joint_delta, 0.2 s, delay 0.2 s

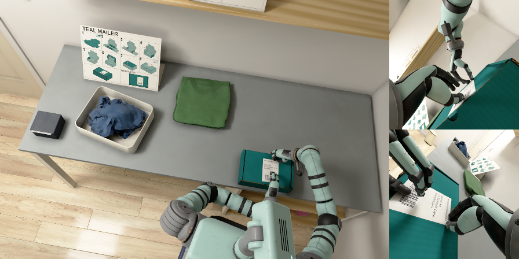R joints 53 30 -30 83 101 -94 -12, 538 -86 88, 1 0 -100, 19 98 0, 9, tips 13 30 103, 17 50 103, 4 53 104. L joints 50 -2 -78 89 4 -138 139, 441 -86 96, 75 17 -64, -62 -14 -77, 16, tips 13 -26 104, 18 -54 106, 3 -54 105. Torso joints 243. Base. Camera -116 164 1496, 42 11 -90, 36 -93 5

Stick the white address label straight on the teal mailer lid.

R496496499494495504493507t500497501i500505502m500502501 L502496487498521477524502t500502501i500500500m500500500 B500500500
